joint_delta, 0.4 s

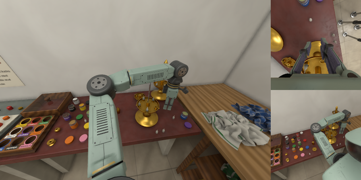R joints -3 108 82 99 71 95 27, 555 -375 150, 1 0 -100, -82 57 -1, 29. Torso joints 599. Base. Camera 238 -32 566, 76 -30 -58, -36 -93 0

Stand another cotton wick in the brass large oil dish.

R434489495685497448363500 B500500500
